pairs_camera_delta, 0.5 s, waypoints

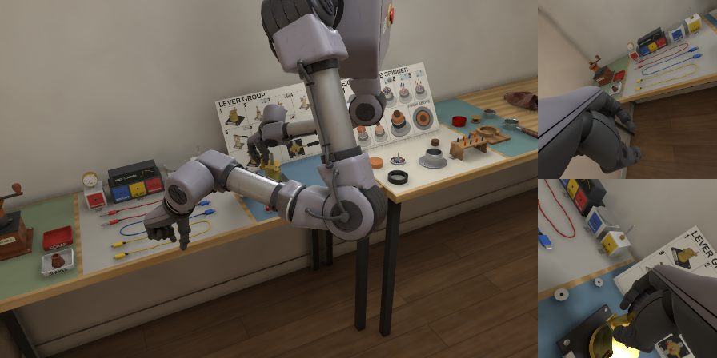R -26 -67 1620, 20 78 59, -68 -32 66, 25, tips 15 26 124, 22 65 125, 5 66 125, -12 41 59, -27 38 54. L -212 144 1041, 7 86 51, 78 27 -56, 14, tips 15 -26 124, 22 -66 126, 5 -44 74, -11 -40 66, -27 -38 59. Base. Camera 1669, -8 -86 -51

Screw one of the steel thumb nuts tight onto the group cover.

R: position x=-2 y=-27 z=-16 grip=+10 thumb thumb_x=+0 thumb_y=-4 thumb_z=+0 index index_x=+0 index_y=+7 index_z=+0 middle middle_x=+0 middle_y=+6 middle_z=+0 ring ring_x=+0 ring_y=-1 ring_z=+6 little little_x=+0 little_y=-1 little_z=+5 | L: grip=+1 thumb thumb_x=+0 thumb_y=+0 thumb_z=+0 index index_x=+0 index_y=+0 index_z=+0 middle middle_x=+0 middle_y=+0 middle_z=-1 ring ring_x=+0 ring_y=+0 ring_z=-1 little little_x=+0 little_y=+1 little_z=+0
